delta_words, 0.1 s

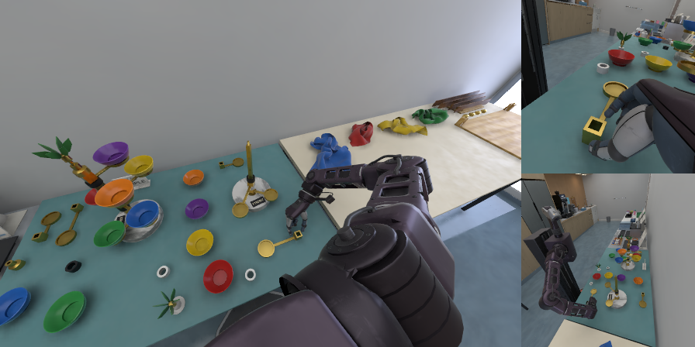R 131 619 255, 8 84 -54, -93 -12 -34, 22, tips 13 15 104, 13 63 105, 5 37 63, -8 33 56, -18 33 50. Base. Head -36 49. Camera 650, 0 76 65, 100 0 0

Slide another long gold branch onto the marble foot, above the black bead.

R right 4 down 12 near 6 tipaway 0 open 1t500500500i500500500m500501500r500500500l500500500 B500500500 E500500
